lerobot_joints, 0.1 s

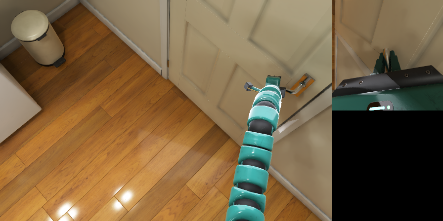R joints 11 20 3 9 -15 -18 -92, 876 -458 956, 58 -42 -69, 77 1 64, 16. Torso joints 773. Camera 382 -28 2007, 35 0 -94, 0 -100 0
{"j1.pos": 11.0, "j2.pos": 20.0, "j3.pos": 2.8, "j4.pos": 9.4, "j5.pos": -15.0, "j6.pos": -18.2, "j7.pos": -92.2, "grip.pos": 14, "t1.pos": 773.0}

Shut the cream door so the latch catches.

{"j1.pos": 12.1, "j2.pos": 20.6, "j3.pos": 2.7, "j4.pos": 8.4, "j5.pos": -14.1, "j6.pos": -17.5, "j7.pos": -94.0, "grip.pos": 8, "t1.pos": 772.6}
